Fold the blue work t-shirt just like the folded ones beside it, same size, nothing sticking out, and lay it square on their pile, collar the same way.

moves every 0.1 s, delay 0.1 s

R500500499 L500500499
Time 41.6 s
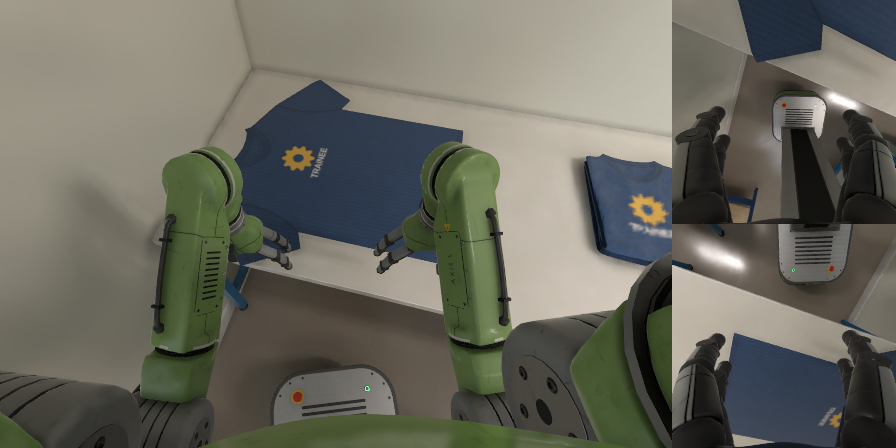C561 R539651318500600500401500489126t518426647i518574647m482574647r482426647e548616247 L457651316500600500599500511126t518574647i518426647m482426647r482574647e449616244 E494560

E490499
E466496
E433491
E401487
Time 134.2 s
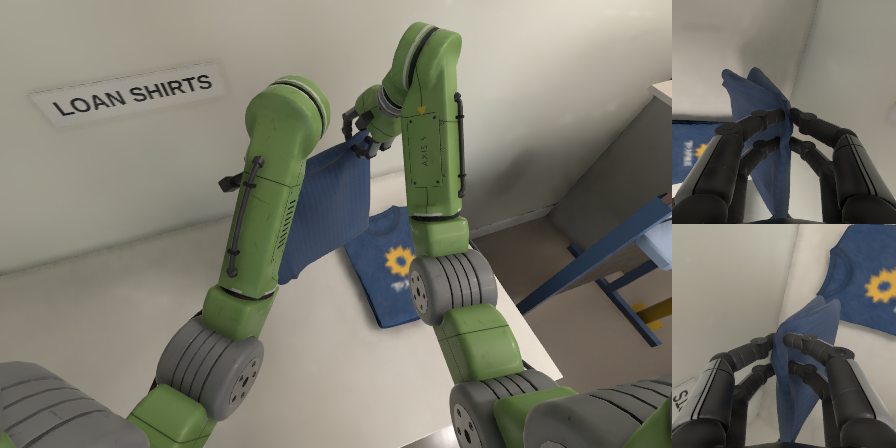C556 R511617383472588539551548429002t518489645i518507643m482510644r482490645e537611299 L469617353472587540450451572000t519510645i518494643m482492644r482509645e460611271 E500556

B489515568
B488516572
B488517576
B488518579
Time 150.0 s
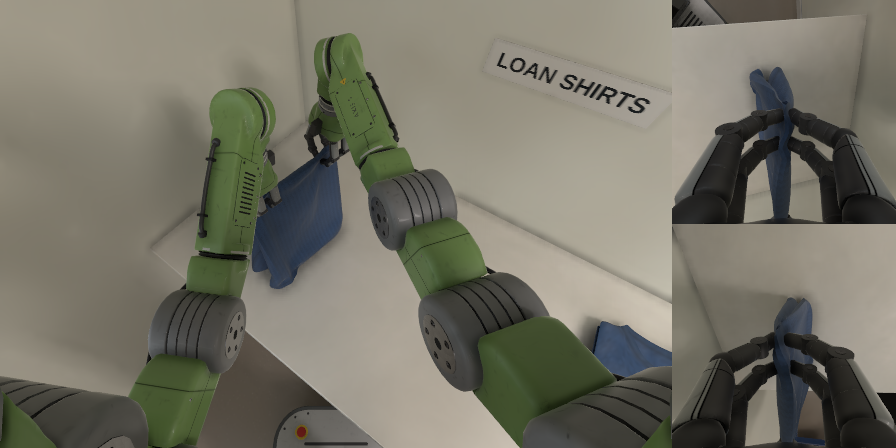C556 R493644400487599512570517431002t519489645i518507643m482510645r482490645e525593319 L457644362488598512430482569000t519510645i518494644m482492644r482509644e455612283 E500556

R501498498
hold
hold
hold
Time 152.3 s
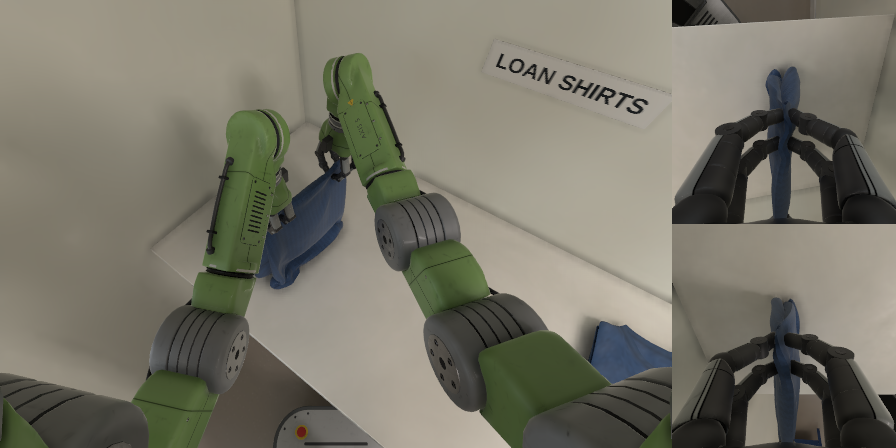C556 R500651394492599508573512432002t519489645i518507643m482510645r482490645e528601315 L465651355491599508427488567000t519510645i518494644m482492644r482509644e456614279 E500556

R505511494 L505511494
R503508496499499499500 L504508495499500499500
R502504497 L502505496
L501502498500500499500
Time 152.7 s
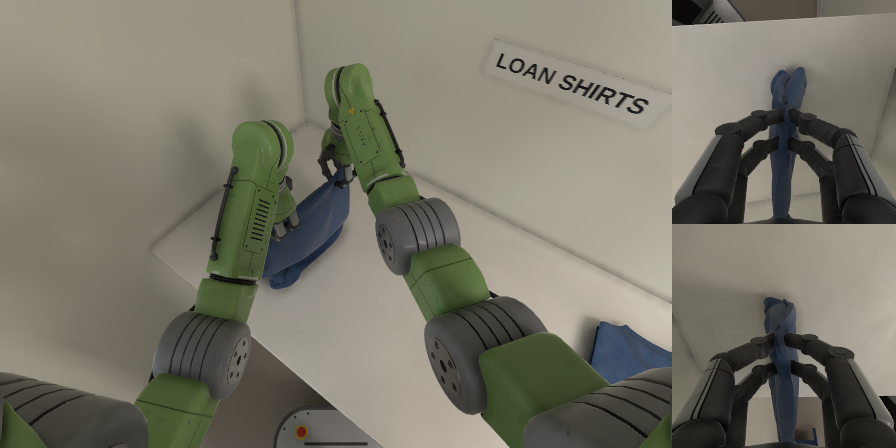C556 R501655392494600506574509433002t519489645i518507643m482510645r482490645e528603314 L467655354493600506426491567000t519510645i518494644m482492644r482509644e456617278 E500556

hold
hold
hold
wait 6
R497501501 L496500502
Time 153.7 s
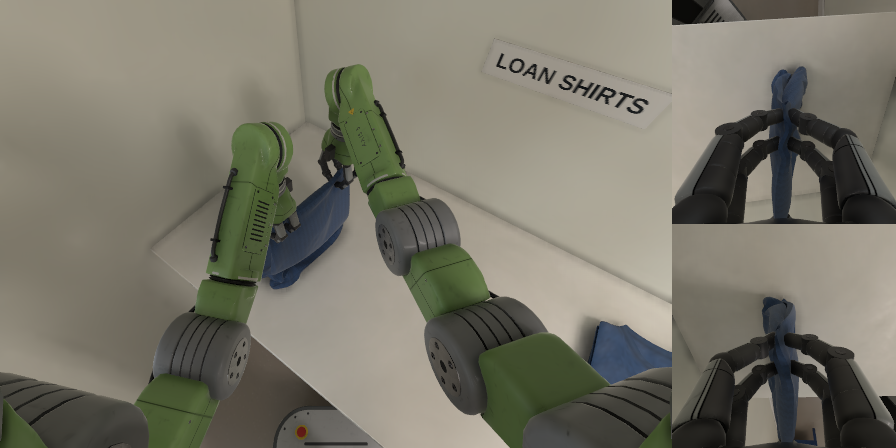C556 R502655392494600506574509433002t519489645i518507643m482510645r482490645e528603314 L467656353494600506426491567000t519510645i518494644m482492644r482509644e456618277 E500556

R492502504 L492502505
R488503508501500500500 L488503508501500501500
R486503509501500501500 L486504509
R488503508 L488503508
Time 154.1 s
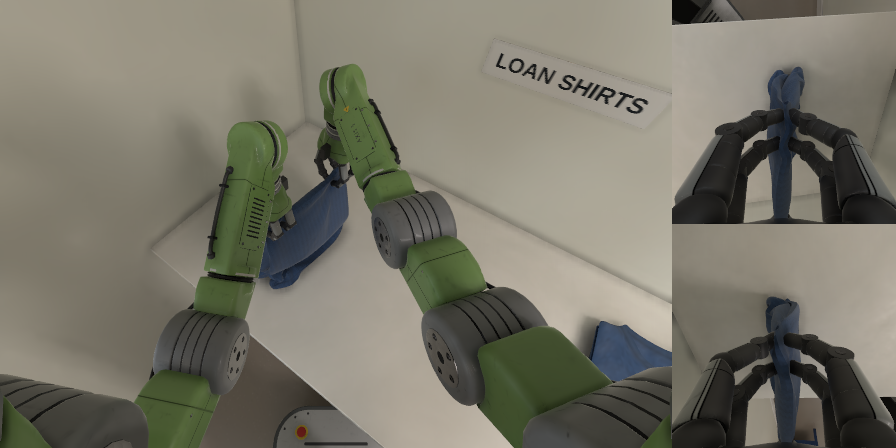C556 R497657395494600506574509433002t519489645i518507643m482510645r482490645e525599318 L463657357493600507427490567000t519510645i518494644m482492644r482509644e455618280 E500556

R492502506 L491502506
R496500502 L495500502501500501500
L499499499
R501499497501500501500
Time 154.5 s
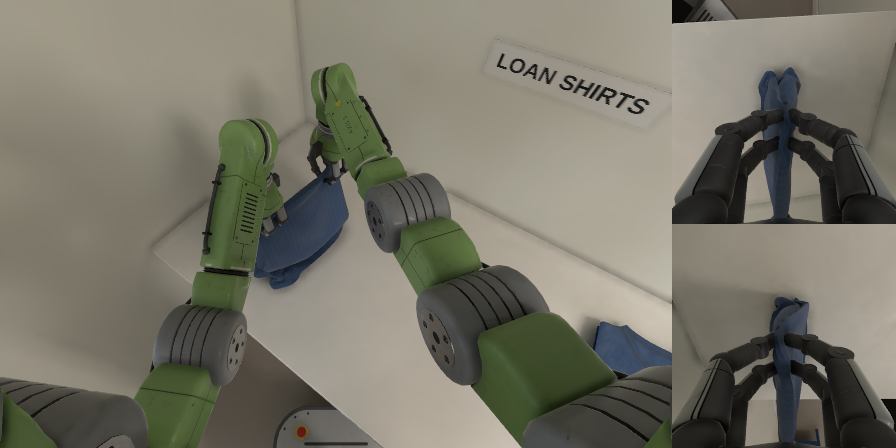C556 R494658397493600506573509433002t519489645i518507643m482510645r482490645e524596319 L459658359492599507427490567000t519510645i518494644m482492644r482509644e455618281 E500556

hold
hold
hold
L500500499
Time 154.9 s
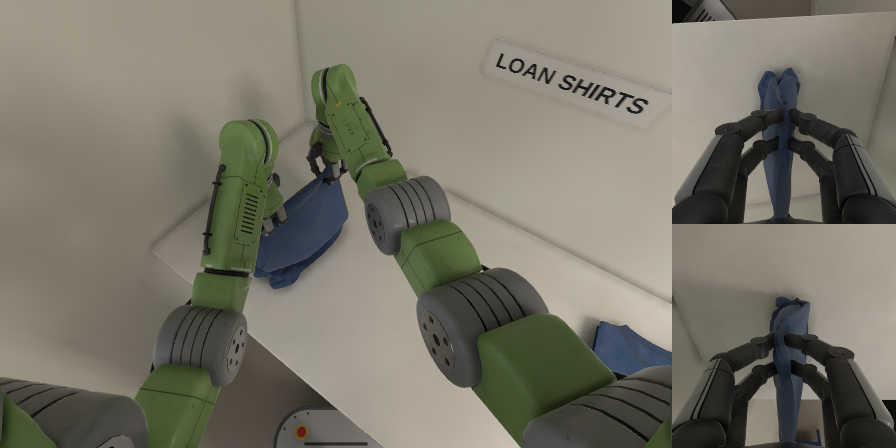C556 R494658398492599507573511433002t519489645i518507643m482510645r482490645e524597320 L459658359492599507427489567000t519510645i518494644m482492644r482509644e455619281 E500556

R501503498e500502501 L500504499e500505502
R501511498e500510501 L501512499e500512502
R501520498e500518501 L501519498e500520502
R501524498e500521501 L501524499e500524502
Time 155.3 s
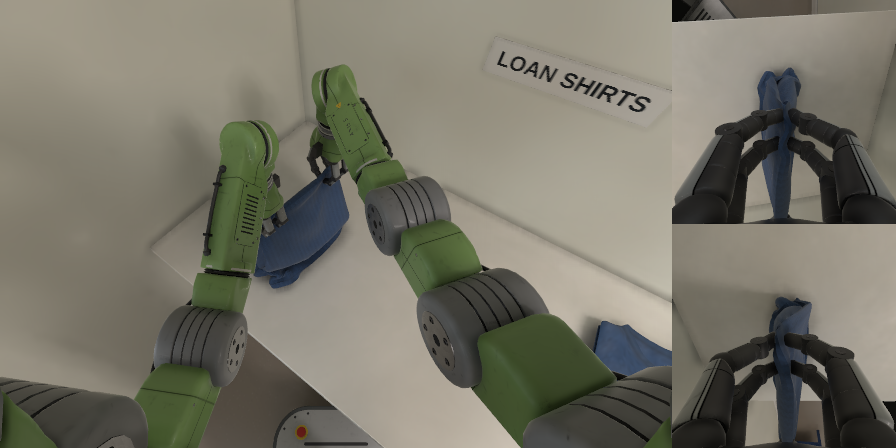C556 R494659397492599507573510433002t519489645i518507643m482510645r482490645e524597319 L459659359492599507427489567000t519510645i518494644m482492644r482509644e455619281 E500556

R501525499e500521501 L500526499e500525502
R501524499e500521501 L500524499e500524502
R501519498e500520501 L500520499e500521502
R501512497e500516501 L501512498e500515503
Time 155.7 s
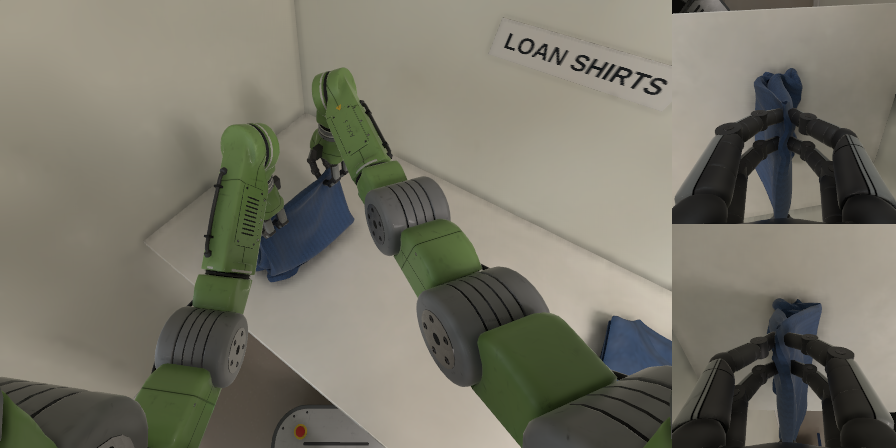C556 R494660397492599507573511433002t519489645i518507643m482510645r482490645e524597319 L459660359492599507427489567000t519510645i518494644m482492644r482509644e455620281 E500556

L501504498
hold
hold
R501500498
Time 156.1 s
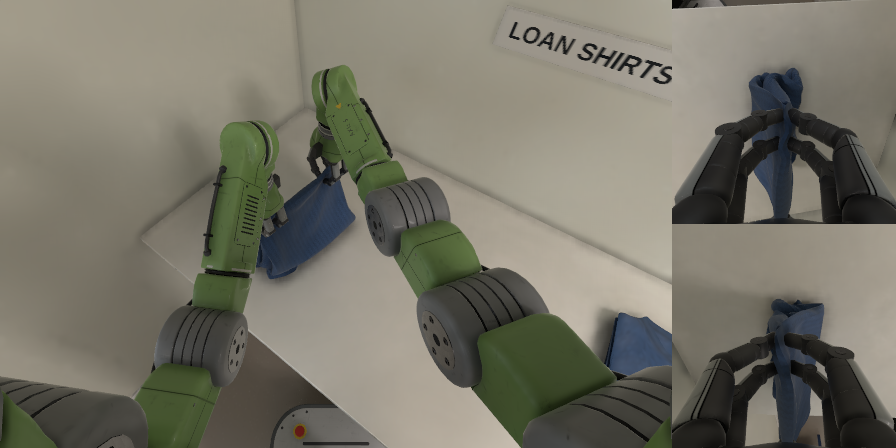C556 R494659397492599507573511433002t519489645i518507643m482510645r482490645e524597319 L459659359492599507427489567000t519510645i518494644m482492644r482509644e455619281 E500556

hold
hold
hold
R499498499501500501500 L498499500501500501500
R496498501503500502500 L494498503502501502500
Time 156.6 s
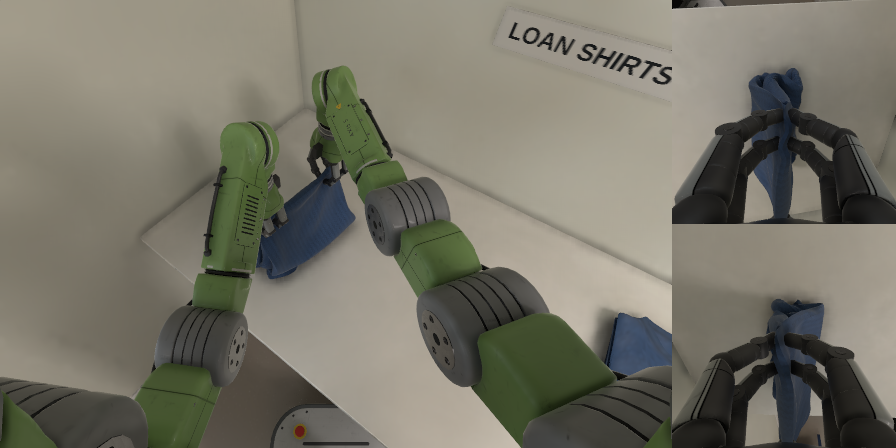C556 R494659397492599507573511433002t519489645i518507643m482510645r482490645e524597319 L459659359492599507427489567000t519510645i518494644m482492644r482509644e455619281 E500556

R492497503505502504500 L489497507504502504500
R489497505506503506500 L485497510506503506500
R486497507507504508500 L480498513508504508500
R484498508508505509500 L477498515509505509500
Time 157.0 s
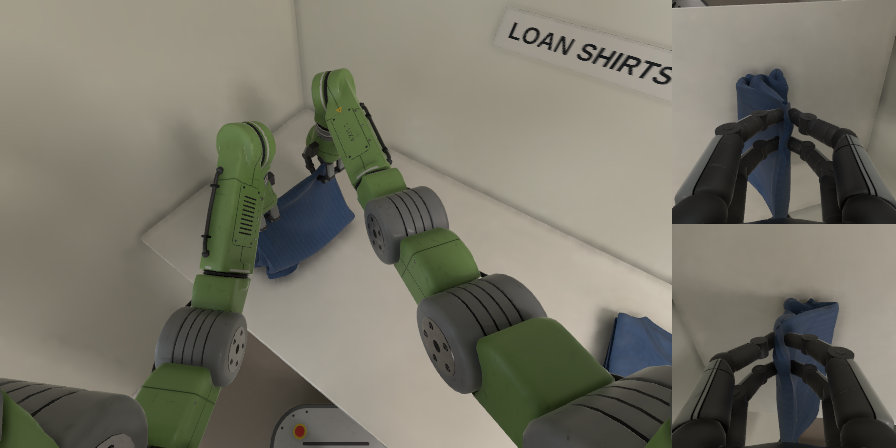C556 R490658400485598515570521431002t519489645i518507643m482510645r482490645e524601318 L453658363486598514430480569000t519510645i518494644m482492644r482509644e454620281 E500556

R483499508509505509500 L477499516509505509500
R484500507509505508500 L477499516509505508500
R484501507509506508500 L476501515509506508500
R484503506509506508500 L476504515509507507500
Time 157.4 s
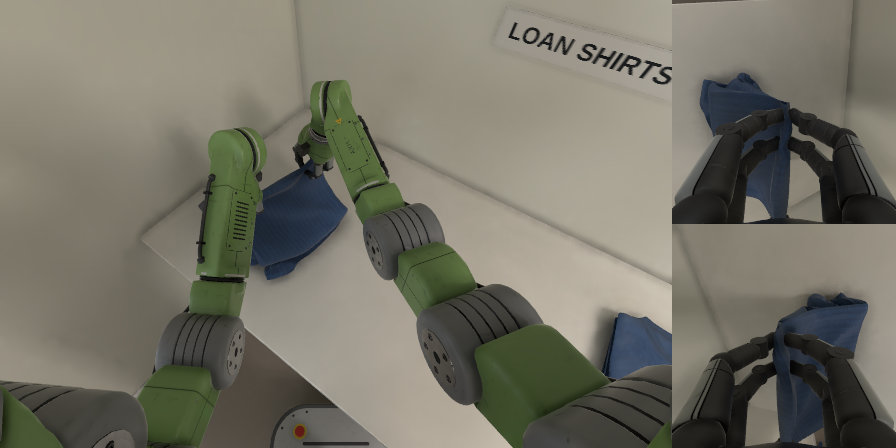C556 R481658405474592530559540430002t519489645i518507643m482510644r482490645e524608314 L441658372474592530441461570000t519510645i518494644m482492644r482509644e452625280 E500556

R484507505509507507500 L476507515510507507500
R484509504509507506500 L476508515510507507500
R486510503509507505500 L478510514508507506500
R489509503508506505500 L482509512507507504500
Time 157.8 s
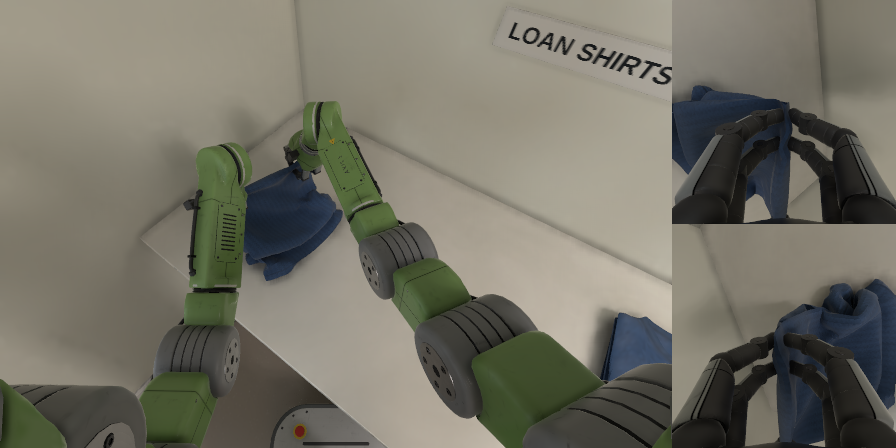C556 R474662408471585545547553430002t519489645i518506643m482510644r482490645e523615309 L430662380470585544453447570000t519510645i518494644m482492644r482509645e450630278 E500556

R492508501505504504500 L488507508506505503500
R496504500503503502500 L493504504504503502500
R499501499i500473484 L498502500
L500499499
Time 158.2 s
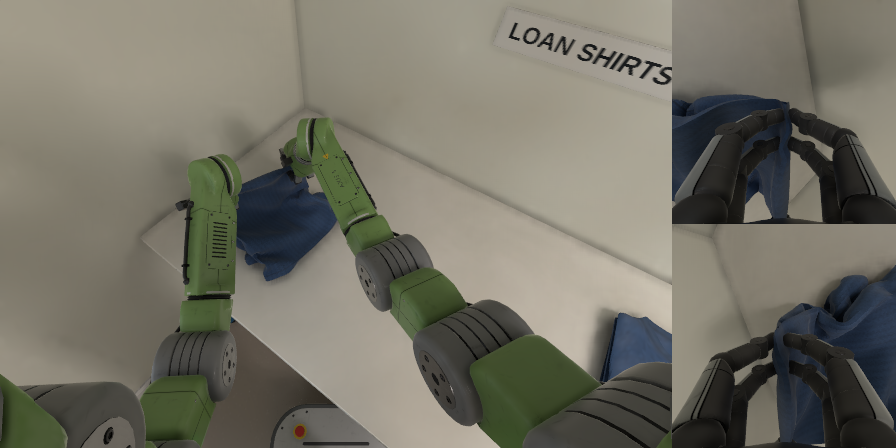C556 R471664409470581550542558430002t519488645i518506643m482509644r482490645e522617307 L427664383470581550458442570000t519510645i518494644m482492644r482509645e449632276 E500556

R501499499501500501500
L501499499
hold
hold
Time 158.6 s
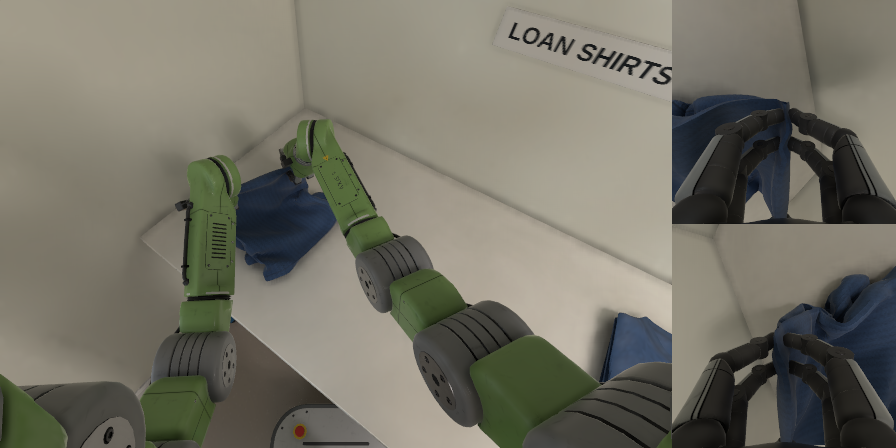C556 R471664409470581551542559431002t519488645i518506643m482509644r482490645e522617307 L426664383470581550458442570000t519510645i518494644m482492644r482509645e449632276 E500556

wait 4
R501501498e499502502 L501501499e500502501
R501508498e499508502 L501507499e500508501
R501516499e499514502 L501516499e500515501
R501522499e499517502 L500522499e500519500
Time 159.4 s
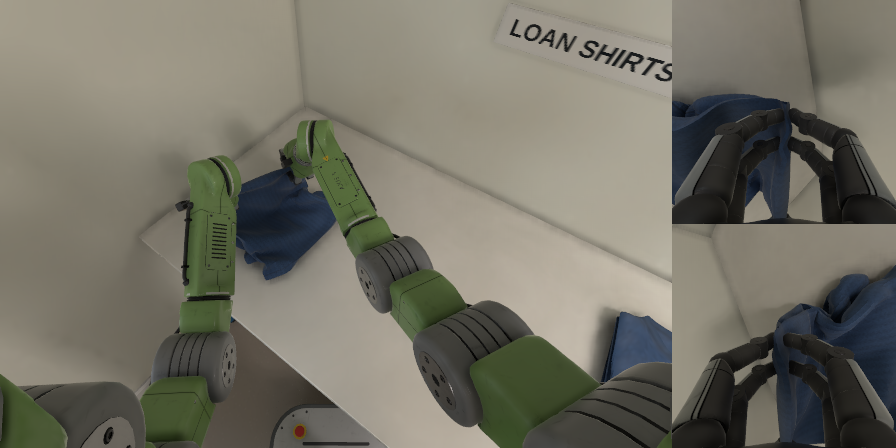C556 R471665409470581550542559431002t519488645i518506643m482509644r482490645e522618307 L427665383470581550458442570000t519510645i518494644m482492644r482509645e449632276 E500556

R501521499e500517501 L500521499e500519500
R501517499e500516501 L501517499e500517501
R501514499e499516502 L501515499e500516501
R501513498e499516502 L501514498e500517501
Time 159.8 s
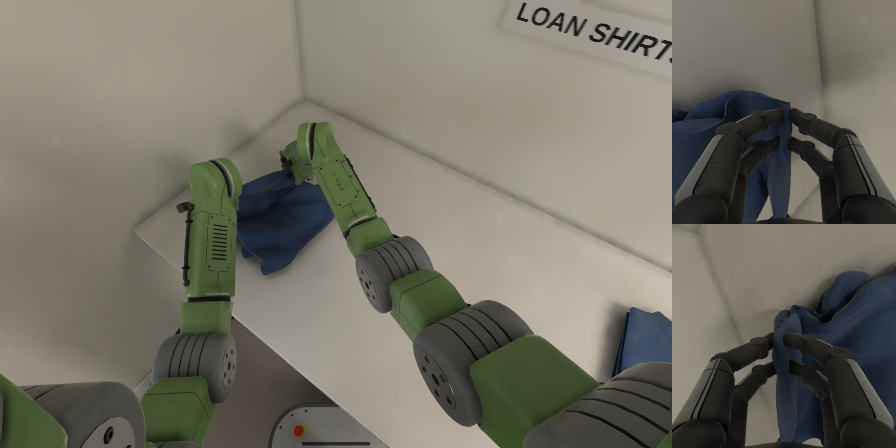C556 R471666409470581550542559431002t519488645i518506643m482509644r482490645e522617307 L427666383470581550458442570000t519510645i518494644m482492644r482509645e449631276 E500556

R501508498e499513502 L501508498e500514502
Re499506502 L501501499
hold
hold
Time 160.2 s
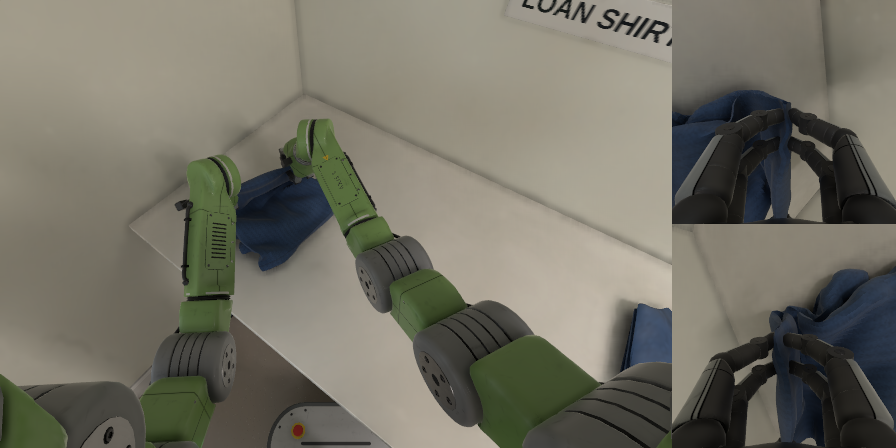C556 R471664409469581550542559431002t519488645i518506643m482509644r482490645e522618307 L426664383470581550458442570000t519510645i518494644m482492644r482509645e449632276 E500556

hold
Rm500470483r500532481 Li500528483m500530482r500470482
Rt500522488i500474485m500471483r500531481 Lt500481490i500524486m500526485r500473485
Rr500531482 Lt500483491i500522487m500524486r500475486
Rt500518491i500479489m500475487r500526485 Lt500485493i500519490m500520489r500479489
Rt500509496i500492497m500489495r500513494 Lt499494497i500507497m500508496r500490496
Rt500497500i500508503m500505501r500497500 Lt499505501i500492502m500493502r500505501
Rt500494501i500512503m500509502r500493501 Lt500507501i500488503m500490502r500509502
Rt500493501i500513503m500509502r500492501 Lt500508502i500487503m500489502r500510502
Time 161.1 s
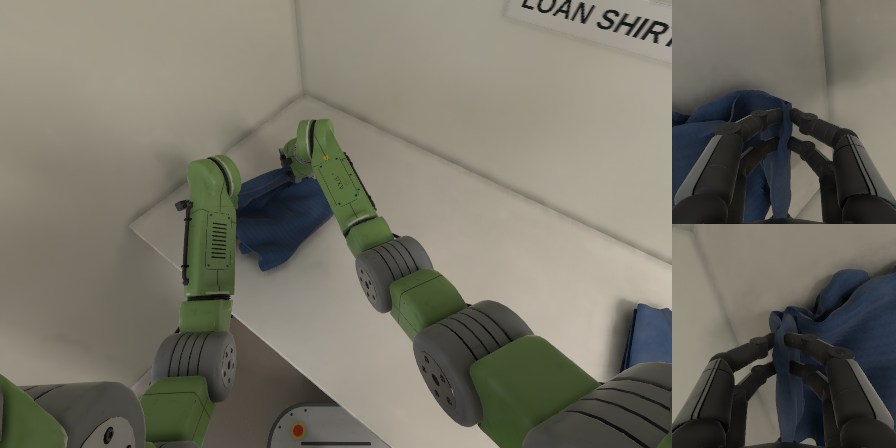C556 R471664409470581550542559431004t519487646i518508644m482511645r482488646e522618307 L426664383470581550458442570003t518512645i518493644m482491645r482510645e449632276 E500556

Rm500507502 Lt500505501i500492502m500493501r500507501
Rt500499500i500502501m500502501r500498500 Lt500501500i500498500m500498500r500502500
R501499499t500499500i500501500m500501500r500498500 Lt500500499i500499500r500501500
Rt500498500i500502500m500502500r500498500 Lt500502500i500498500m500498500r500503500
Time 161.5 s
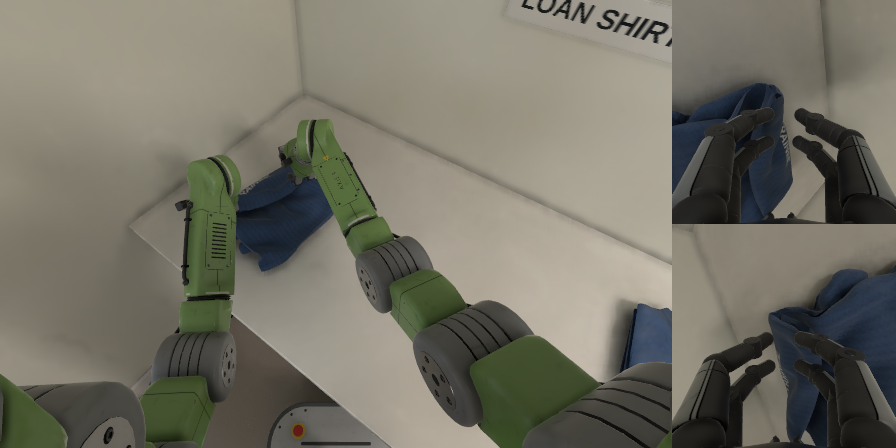C556 R471664409469581551542559431022t519481647i518519647m482519647r482481646e522618307 L426664383470581550458442570021t518519647i518481647m482481646r482519647e449632276 E500556

Ri500502500 Lt500503500i500497500
Lr500502500
Rt500499500i500501500r500499500
Rt500496500i500504500m500503500r500496500 Lt500504500i500496500m500496500r500503500
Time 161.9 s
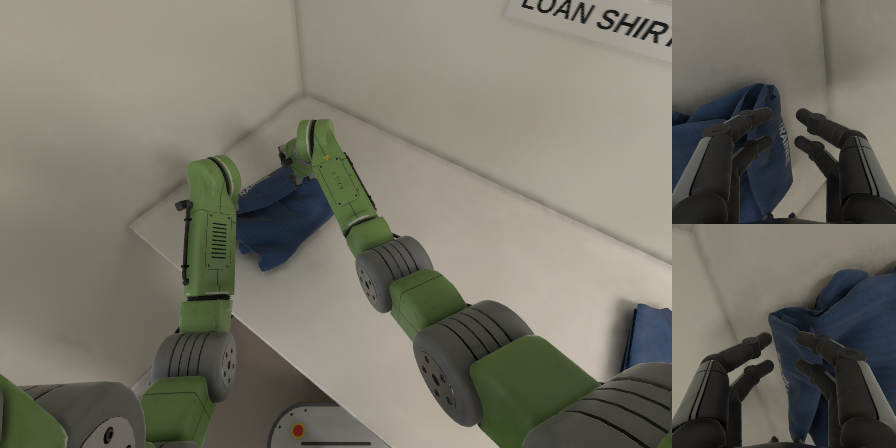C556 R471664409469581551542559431026t519479647i518521647m482521647r482479647e522618307 L426664383470581550458442570026t518521646i518479647m482479647r482521647e449632276 E500556

hold
hold
Ri500501500
R501497499i500501500m500501500r500499500 L501498499m500499500r500501500
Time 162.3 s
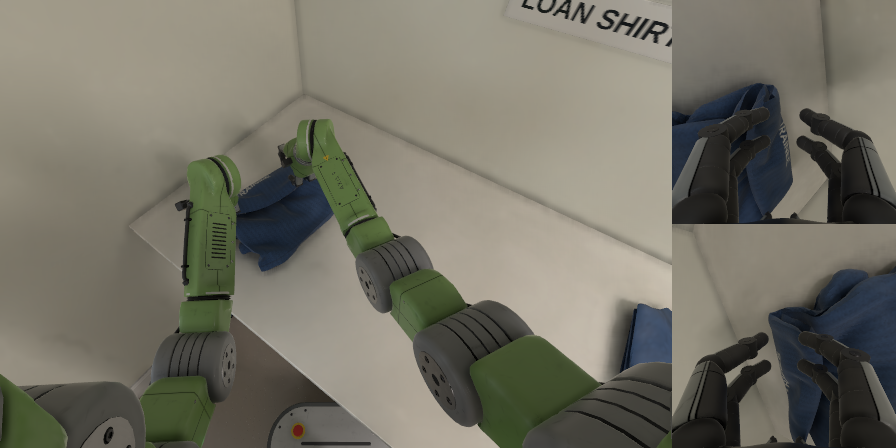C556 R471664409469581551542559431033t519475647i518525647m482524647r482476647e522618307 L426664383470581550458442570033t518525647i518476647m482476647r482524647e449632276 E500556

R501495498t500499500m500502500r500499500 L501496498t500501500i500499500m500499500r500502500
R502492497t500498500i500502500m500503500r500497500 L502491497t500502500i500498500m500498500r500503500
R502488497t500499500i500501500m500501500r500499500 L502487496t500501500i500499500m500499500r500501500
R503483496t500495500i500505500m500505500r500495500 L503483495t500504500i500495500m500495500r500505500
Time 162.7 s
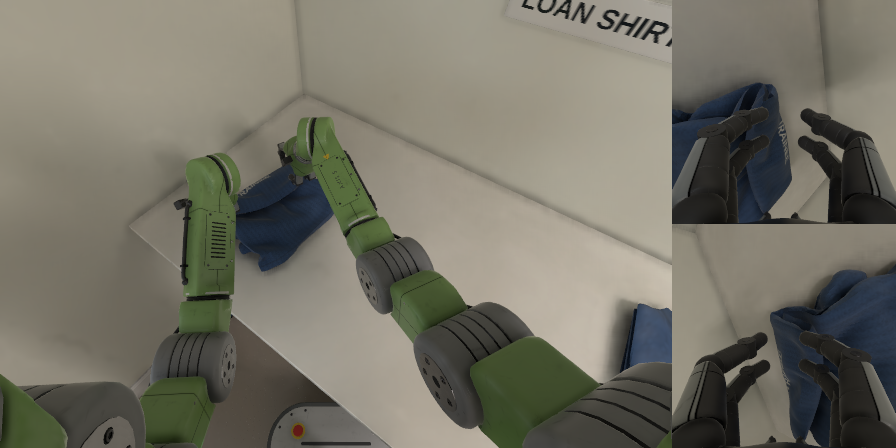C556 R471661409469581551542559431036t519474647i518526647m482526647r482474647e522618307 L427661382470581550458442570036t518526647i518474647m482474647r482526647e449631276 E500556

R503479495t500499500i500501500m500501500r500499500 L504479494t500501500i500499500m500499500r500501500
R505479493t500494500i500506500m500506500r500494500 L504478493t500506500i500494500m500494500r500506500
R506478491t500499500i500501500m500501500r500499500 L505478493t500501500i500499500m500499500r500501500
R507482489499501499500t500494500i500506500m500506500r500494500 L506482493t500506500i500494500m500494500r500506500
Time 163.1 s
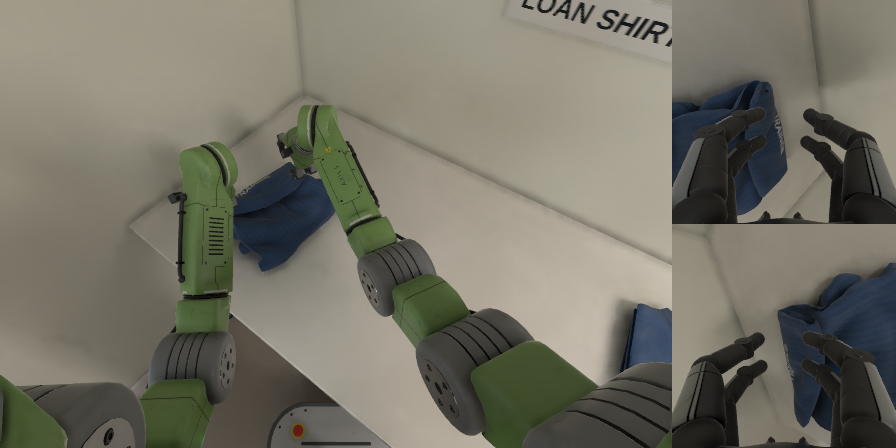C556 R473653407469580551542559431044t519470647i518530647m482530647r482470647e523618306 L428653380470581550458442569044t518530647i518470647m482470647r482530647e449629276 E500556

R508485489 L506486493499501500500
R509489487498502500500 L505489494498502500500
R511491485497503500500t500499500i500501500m500501500r500499500 L506490494498503500500t500501500i500499500m500499500r500501500
R513490483496504499500t500499500i500502500m500502500r500498500 L506491494497504499500t500501500i500498500m500498500r500502500
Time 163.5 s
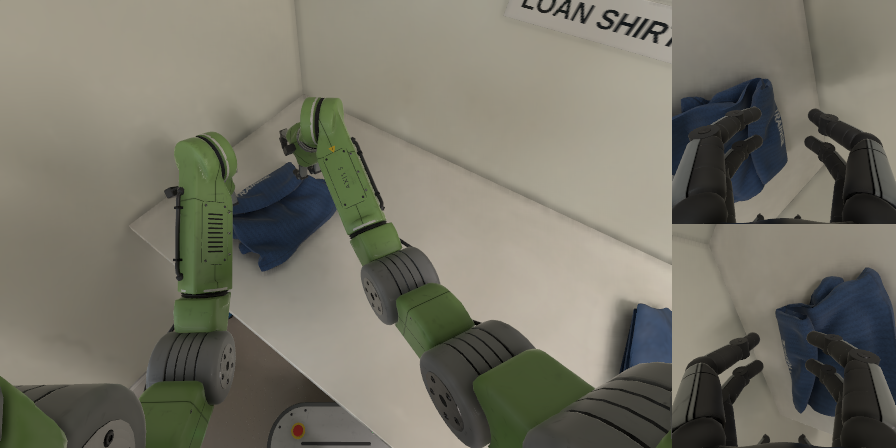C556 R476647402471582550540558429053t519466647i518534647m482534647r482466647e524620303 L430647378472582550460443571052t518534647i518466647m482466647r482534647e450627276 E500556

R514490482495505498500i500501500r500499500 L505490494495505499500i500499500m500499500r500501500
R515491481494506498500t500499500i500502500r500498500 L505491494494506499500t500501500i500498500m500498500r500502500
R517493479493507498500r500499500 L505492495494507498500
R518493477492508498500t500499500 L505492495493508498500t500501500
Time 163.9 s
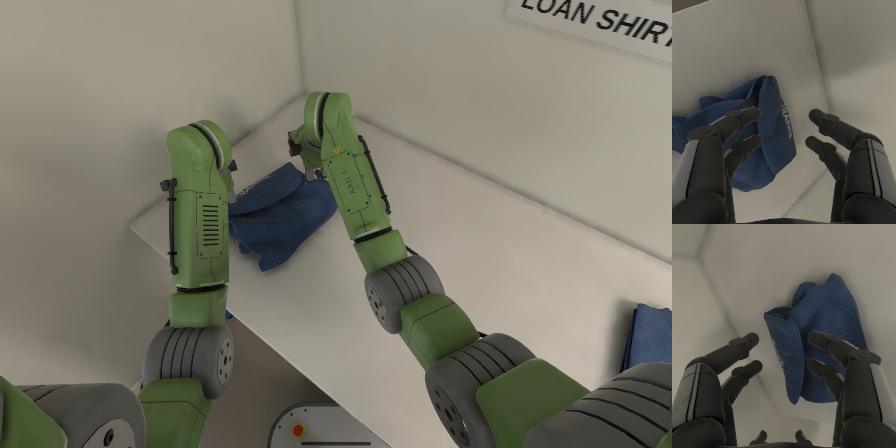C556 R482644394477586546535552422054t519465647i518535647m482535647r482465647e525621301 L433644375477586546465449578054t518535647i518465647m482465647r482535647e450625277 E500556

R520493476491509497500m500501500r500499500 L505493495491509498500m500499500
R521494474490510497500 L506494495491510498500t500501500
R523495473490511497500t500499500i500501500 L506494495490511497500t500501500i500499500m500499500r500501500
R524496472489512496500 L505495495490511497500
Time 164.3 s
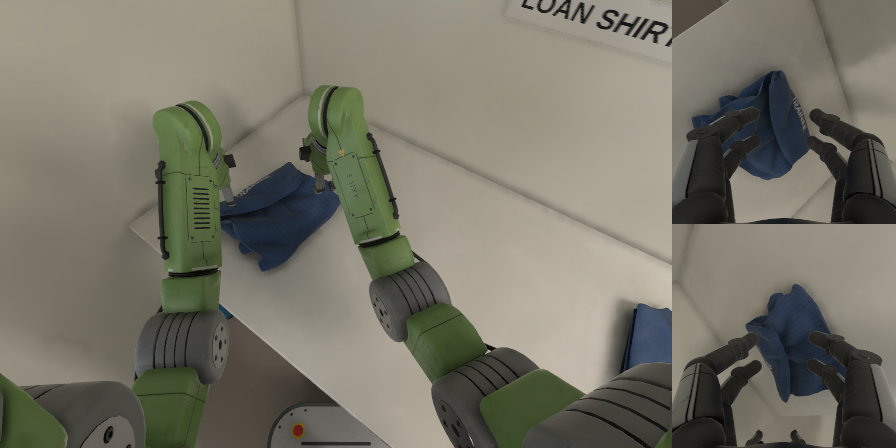C556 R493641381487592536523538411056t519464647i518536647m482536647r482464647e528621297 L435641373487593535477463590056t518536646i518464647m482464647r482536647e448618282 E500556

R525497471488512496500 L505496496490511497500
R523498472488512497500 L504497497490511497500
R521498474489511497500m500501500r500499500 L503497497490511498500
R518499478491509497500 L503498497492509498500
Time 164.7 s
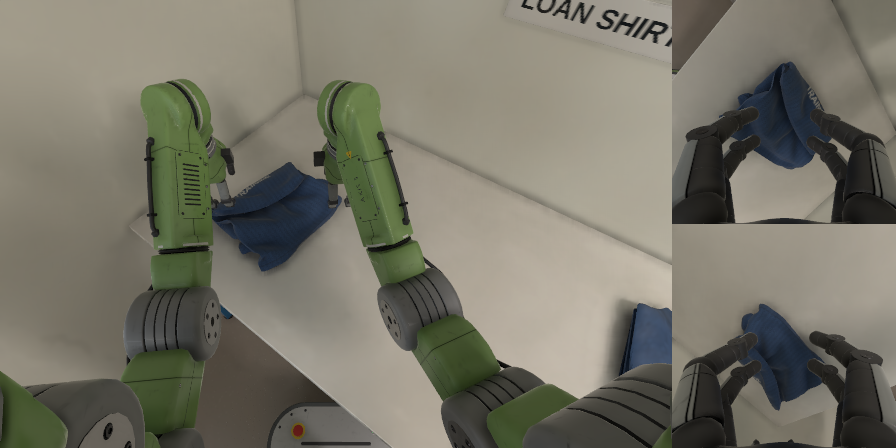C556 R503640369496597523508523403057t519463647i518536647m482536647r482464647e530618293 L437640371496598522492478597056t518536646i518464647m482464647r482536647e446610287 E500556

R516499482492507497500 L503498497494507498500
R512499487494506498500 L502498498496505499500
R507500492496504499500 L502499498497503499500
R504500495 L501500499498502500500
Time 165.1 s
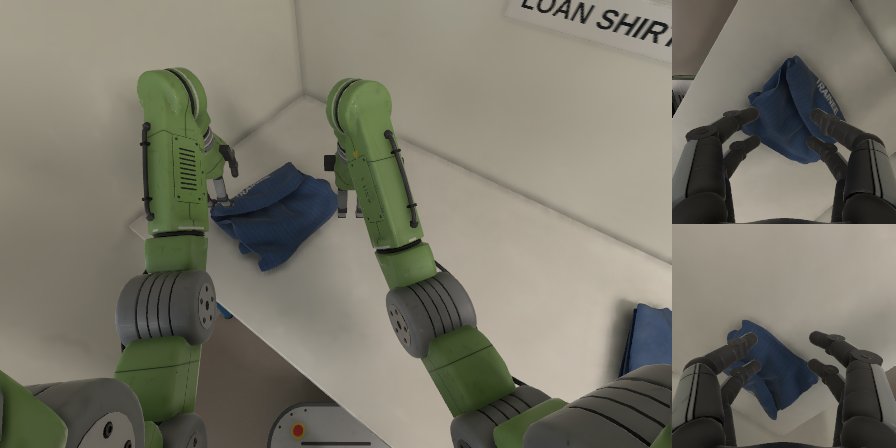C556 R508640363499599515500515401057t519463647i518536647m482537647r482463647e532615291 L438640371500599515500485599056t518536646i518464647m482464647r482536647e446606290 E500556

R502500497499500499500
Re500489498 L501500499500500500500
L501499498
hold
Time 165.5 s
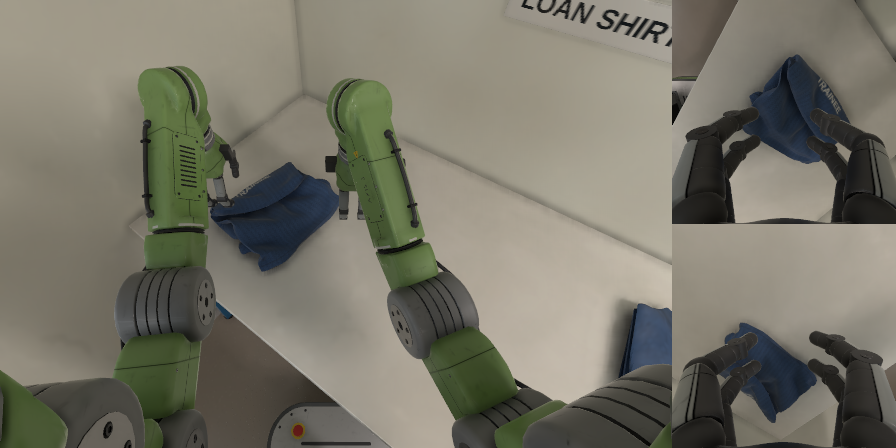C556 R508640363500599514500514401057t519463647i518536647m482537647r482463647e532614290 L438640371500599514501486599056t518536646i518464647m482464647r482536647e446606290 E500556

B501503497
B502510489
B504520478
Re500494500 B506529468
